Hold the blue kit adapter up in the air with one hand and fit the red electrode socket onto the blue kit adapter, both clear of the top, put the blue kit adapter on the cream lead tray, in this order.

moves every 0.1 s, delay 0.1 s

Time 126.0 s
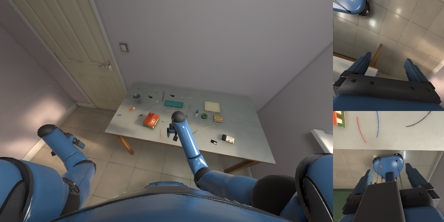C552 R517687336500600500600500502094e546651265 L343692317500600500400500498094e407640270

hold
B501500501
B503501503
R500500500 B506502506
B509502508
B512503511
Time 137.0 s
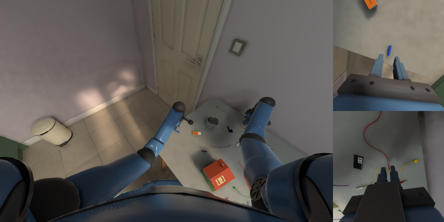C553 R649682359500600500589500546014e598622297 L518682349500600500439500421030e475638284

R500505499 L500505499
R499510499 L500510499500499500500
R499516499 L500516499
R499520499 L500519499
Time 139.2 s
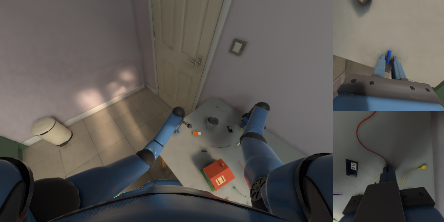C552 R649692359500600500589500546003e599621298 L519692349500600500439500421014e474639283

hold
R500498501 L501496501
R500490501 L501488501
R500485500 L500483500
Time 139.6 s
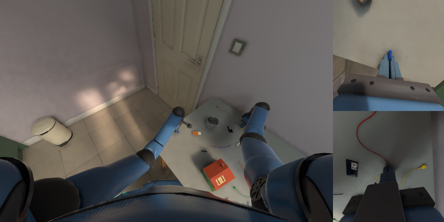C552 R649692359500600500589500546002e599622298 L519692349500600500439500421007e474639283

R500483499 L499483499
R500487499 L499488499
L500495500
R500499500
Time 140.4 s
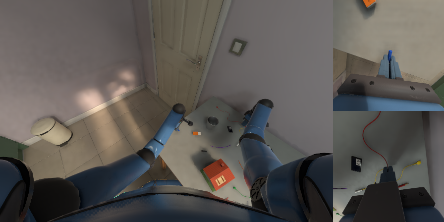C553 R648686359500600500589500546002e598622297 L518685349500600500439500421007e475639283

R500484500e500482500 L500483499e500483500
R500477499e500478500 L500477500e500478500
R499473499e500479499 L499474500e500478501
R499475500e500479500 L499475500e500479500
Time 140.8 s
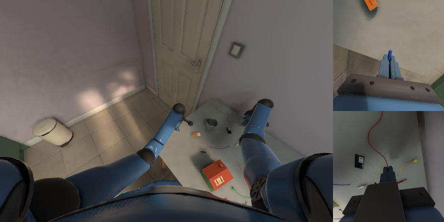C553 R649685359500600500589500546002e598622297 L519684349500600500439500421007e475639283

R499478500e500479500 L500478500e500479500
R500480500e501479500 L500480500e500479500
R500480499e501479500 L500480500e500480500
R500484499e501479500 L500484499e500480499
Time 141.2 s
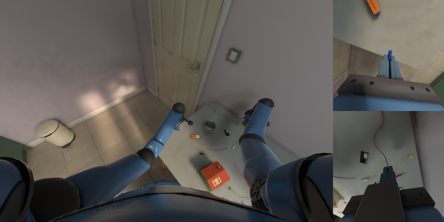C552 R648684359500600500589500546002e598622297 L519683349500600500439500421007e475639284

R500491500e501485500 L500491499e500486499
hold
R500500500
hold
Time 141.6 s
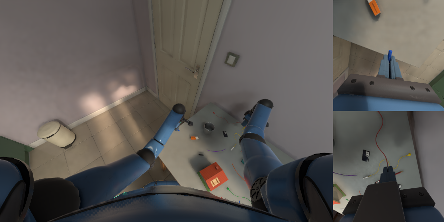C552 R649686359500600500589500546003e598622297 L519685349500600500439500421007e475639284

hold
R495490502502502500500 L497496503503499500500
R489480504505506500500 L493492507507497500500
R481468507507510500500 L488487511511495500500
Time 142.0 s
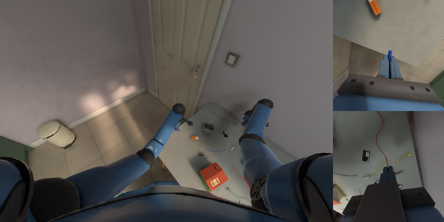C553 R648684359500600501590499544003e597623296 L518684349500600502440501420007e474639283

R476459509509512501500 L485483514514494500500
R473455510510513501500 L484481517516493499500
R473454511510514502500 L484481518517493499500
R473454512510514503500 L484480517517494499500
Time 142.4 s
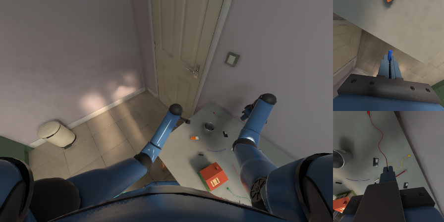C552 R638668363501599515596494528003e591630293 L512678356500598521447518417007e471643279

R473455512511514503500 L484480517517494498500
R470459513511515504500 L484480517517493497500
R467464514510515505500 L483479517517493497500
R462471516510514505500 L483478517517494497500
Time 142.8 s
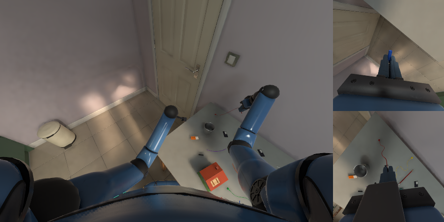C552 R626648368502595530600496505003e587632293 L505669363499589545456541420007e466646273

R460478517510515505500 L483479517517495497500
R457485519509515506500 L484479517517495496500
R455490520509514507500 L484478517517495495500
R454492519510514508500 L484478516517495495500
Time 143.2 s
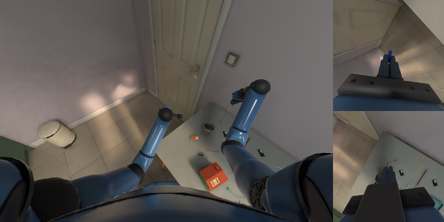C552 R608638376503590543598505482003e579635294 L498660371499575566465562430007e462649269

R454491519510514508500 L484478516518495495500
R454491519509514508500 L483477515518495495500
R454492519509514509500 L483477515517496495500
R453492518508514510500 L484477515517497494500
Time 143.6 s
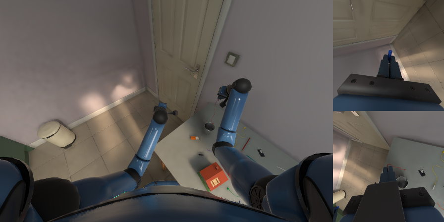C552 R588635384504584554591520463003e569637294 L490650378498555584476581446007e458650264

R453492516506514510500 L484477515517497494500
R453493514505514510500 L484478515517497494500
R454493512504514511500 L483477514517498494500
R456493509501514512500 L484477514517499493500
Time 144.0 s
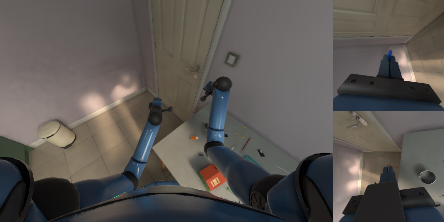C552 R567631391504579562577537448003e559638295 L483640385498532595486594468007e455652261

R457494507500514512500 L484478513517499493500
R459495505498513512500 L485479512516499494500
R461496503496513512500 L487481510514499495500
R463496501494514511500 L491486508510499496500
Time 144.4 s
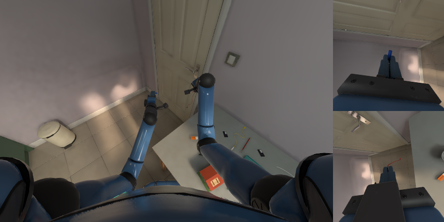C552 R548629395503579561556549433003e550635299 L476630391498508600496600492007e453652261

R465496499493513511500 L494491505507500498500
R466496498493513510500 L497495502
R466497497492514509500
R464497497492514509500 L500499499500500499500
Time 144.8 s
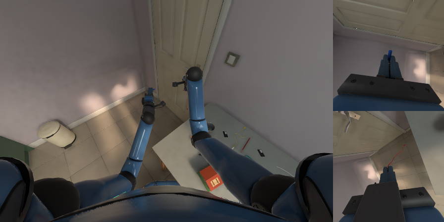C553 R532627394502585552533549419003e543629305 L473626393498497600499600503007e453652261

R461497497492513509500
R455497497493512508500
R450497497494511506500
R449498498496507504500
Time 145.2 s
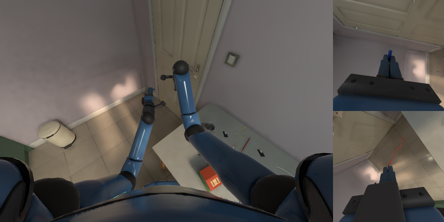C552 R514626393500591541509541409003e533622309 L473626393498497600500600503007e453652261

R452499499
R462499499
R472499499
R483500499
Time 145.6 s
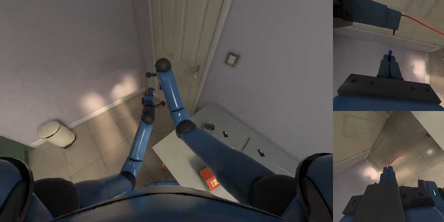C553 R494626393500593537502537407003e523616310 L473626393498497600500600503007e453652261

R491499499
R497499500
hold
R500500500
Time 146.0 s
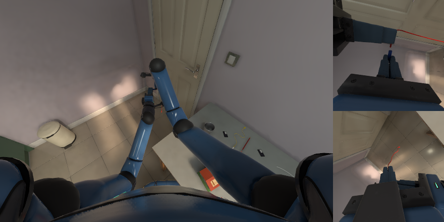C552 R489626392499593538502538407003e520614310 L473626393498497600500600503007e453652261

hold
hold
hold
hold
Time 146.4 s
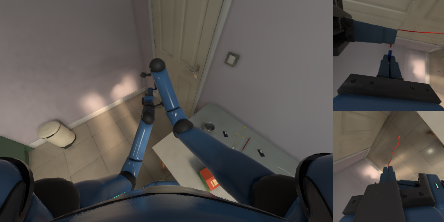C552 R489626392499593538502538407003e520614310 L473626393498497600500600503007e453652261

hold
hold
hold
hold
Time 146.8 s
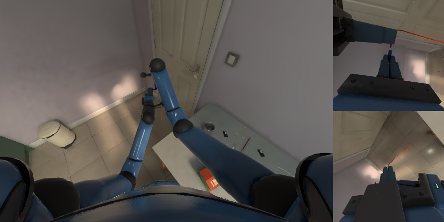C552 R489626392499593538502538407003e520614310 L473626393498497600500600503007e453652261

hold
hold
hold
hold
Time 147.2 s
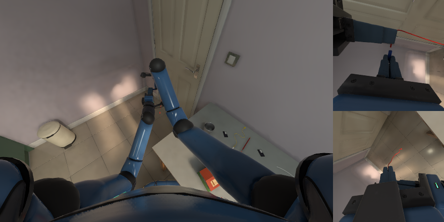C552 R489626392499593538502538407003e520614310 L473626393498497600500600503007e453652261

hold
hold
hold
hold
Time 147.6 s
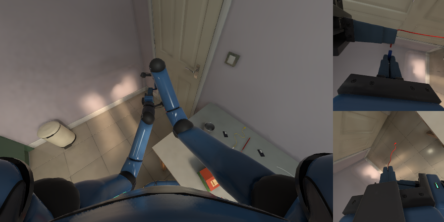C552 R489626392499593538502538407003e520614310 L473626393498497600500600503007e453652261

hold
hold
hold
hold
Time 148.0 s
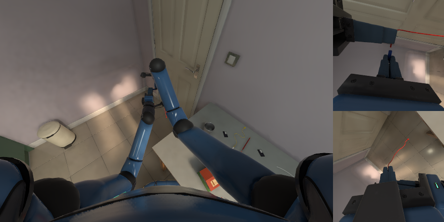C552 R489626392499593538502538407003e520614310 L473626393498497600500600503007e453652261

hold
hold
hold
hold
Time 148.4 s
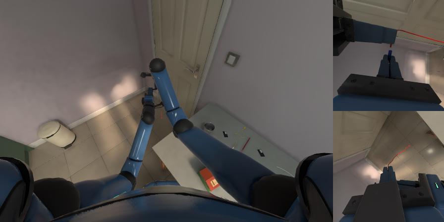C552 R489626392499593538502538407003e520614310 L473626393498497600500600503007e453652261

hold
hold
hold
hold
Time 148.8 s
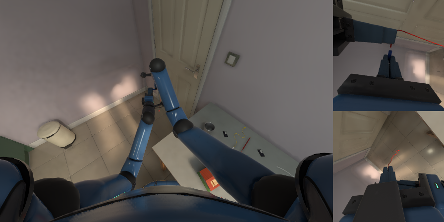C552 R489626392499593538502538407003e520614310 L473626393498497600500600503007e453652261

hold
hold
hold
hold
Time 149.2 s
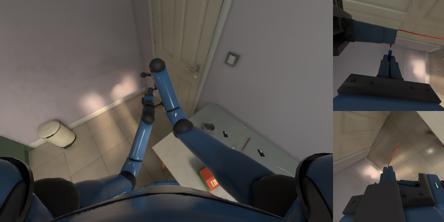C552 R489626392499593538502538407003e520614310 L473626393498497600500600503007e453652261

hold
hold
hold
hold
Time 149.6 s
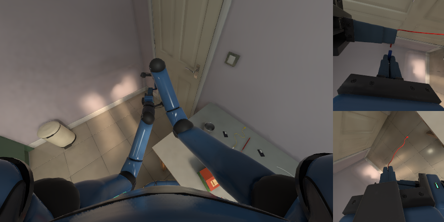C552 R489626392499593538502538407003e520614310 L473626393498497600500600503007e453652261

hold
hold
hold
hold
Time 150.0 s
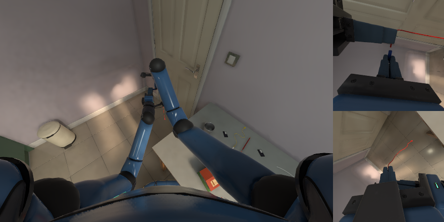C552 R489626392499593538502538407003e520614310 L473626393498497600500600503007e453652261

hold
hold
hold
hold
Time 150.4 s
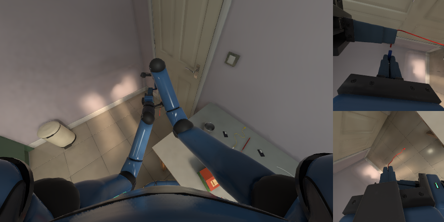C552 R489626392499593538502538407003e520614310 L473626393498497600500600503007e453652261

hold
hold
hold
hold
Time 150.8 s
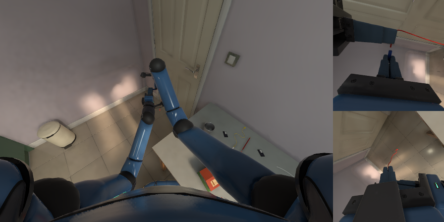C552 R489626392499593538502538407003e520614310 L473626393498497600500600503007e453652261

hold
hold
hold
hold
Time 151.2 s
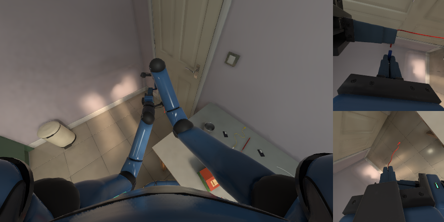C552 R489626392499593538502538407003e520614310 L473626393498497600500600503007e453652261

hold
hold
hold
hold
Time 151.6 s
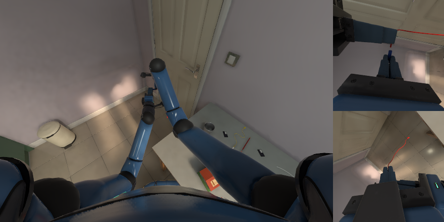C552 R489626392499593538502538407003e520614310 L473626393498497600500600503007e453652261

hold
hold
hold
hold
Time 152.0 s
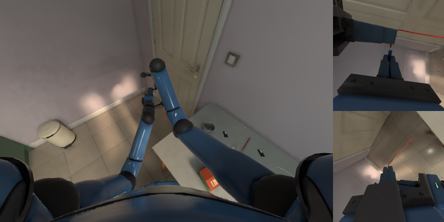C552 R489626392499593538502538407003e520614310 L473626393498497600500600503007e453652261

hold
hold
hold
hold
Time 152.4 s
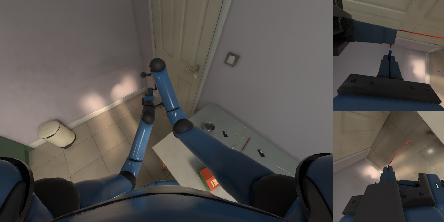C552 R489626392499593538502538407003e520614310 L473626393498497600500600503007e453652261

hold
hold
hold
hold
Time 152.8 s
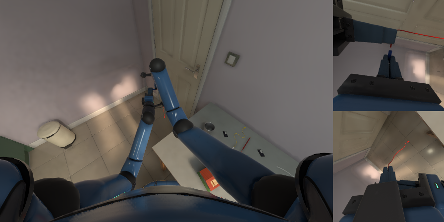C552 R489626392499593538502538407003e520614310 L473626393498497600500600503007e453652261

hold
hold
hold
hold
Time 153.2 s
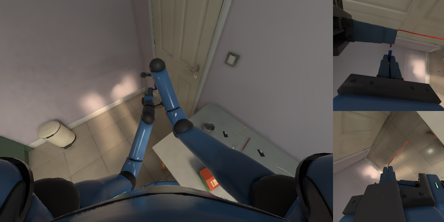C552 R489626392499593538502538407003e520614310 L473626393498497600500600503007e453652261

hold
hold
hold
hold
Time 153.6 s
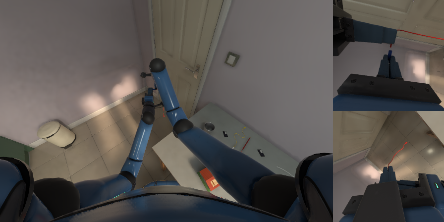C552 R489626392499593538502538407003e520614310 L473626393498497600500600503007e453652261

hold
hold
hold
hold
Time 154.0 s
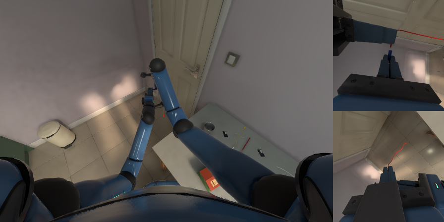C552 R489626392499593538502538407003e520614310 L473626393498497600500600503007e453652261

hold
hold
hold
hold
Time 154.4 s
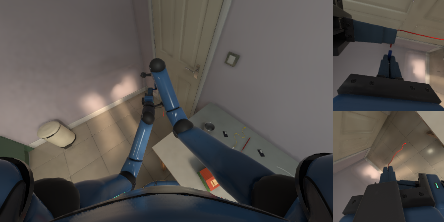C552 R489626392499593538502538407003e520614310 L473626393498497600500600503007e453652261

hold
hold
hold
hold
